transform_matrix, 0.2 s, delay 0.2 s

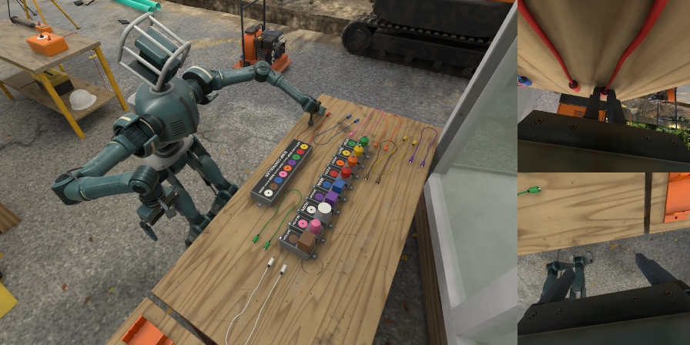R 399 -442 235, 0 0 -100, 0 -100 0, 110. L 533 624 17, 6 76 -65, -100 9 1, 13. Base. Camera 919 -704 988, -36 57 -74, 87 49 -4
right matrix: 1.000 0.000 0.000 0.399 0.000 -1.000 0.000 -0.442 0.000 0.000 -1.000 0.235; gripper: 0.110
left matrix: -0.064 -0.996 0.061 0.533 -0.642 0.088 0.761 0.624 -0.764 0.010 -0.646 0.017; gripper: 0.013
base: 0.000 0.000 0.000

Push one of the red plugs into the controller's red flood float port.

left matrix: 0.057 -0.997 0.048 0.533 -0.713 -0.008 0.701 0.618 -0.698 -0.074 -0.712 0.077; gripper: 0.000
